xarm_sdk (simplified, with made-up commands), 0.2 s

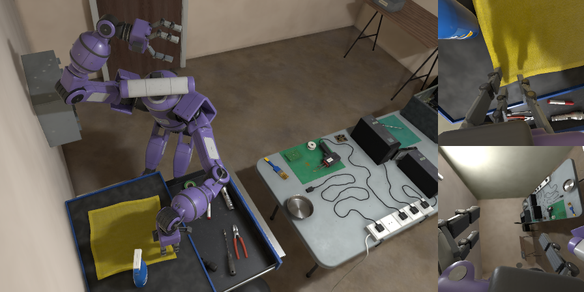R 243 142 805, -23 95 -22, -18 -26 -95, 128. L 703 299 159, 0 0 -100, -81 -59 0, 30. Camera 1260 531 1555, -64 -11 -76, -29 95 11
right.set_servo_cartesian([242.5, 142.3, 805.3, -102.8, 13.2, 10.6])
right.set_gripper_position(849)
left.set_servo_cartesian([703.0, 298.6, 159.0, 179.9, 0.2, -54.0])
left.set_gripper_position(201)

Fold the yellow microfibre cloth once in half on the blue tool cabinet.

right.set_servo_cartesian([242.0, 142.1, 805.0, -102.8, 13.2, 10.6])
right.set_gripper_position(850)
left.set_servo_cartesian([711.1, 296.3, 150.4, 179.8, 0.2, -54.2])
